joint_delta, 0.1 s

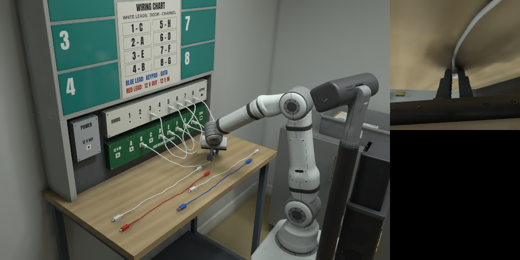R joints -2 6 121 -55 47 101, 526 -122 17, 31 -59 -74, 88 47 0, 11. Torso joints 289. Base. Camera -236 1134 774, 52 -75 -41, -81 -58 2

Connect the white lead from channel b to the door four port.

R499463515516507469489 B500500500
